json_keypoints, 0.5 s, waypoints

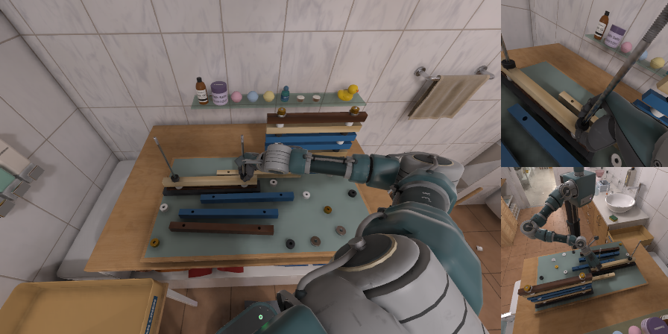R 501 -257 954, 10 28 -95, 96 -27 2, 20, tips 16 31 124, 24 65 125, 6 67 125, -10 43 56, -22 42 50. Base. Head -32 50. Camera 117 -46 1520, 55 -34 -76, -53 -85 0
{"arm": {"points": [489.6, -290.5, 1068.6, 481.9, -251.1, 953.7, 520.7, -261.9, 954.5], "thumb": [15.8, 30.6, 123.5], "index": [23.7, 65.3, 125.1], "middle": [6.5, 66.6, 124.6], "ring": [-9.9, 42.8, 55.6], "little": [-22.1, 42.3, 50.4]}, "base": [0.0, 0.0, 0.000], "head": [-0.559, 0.865]}

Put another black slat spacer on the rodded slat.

{"arm": {"points": [488.5, -291.6, 1067.0, 478.9, -250.8, 952.3, 522.5, -263.0, 953.2], "thumb": [15.1, 28.4, 123.4], "index": [23.8, 67.4, 124.6], "middle": [6.3, 68.7, 124.1], "ring": [-10.0, 43.0, 55.6], "little": [-21.8, 42.3, 50.3]}, "base": [-0.5, -0.7, -0.001]}
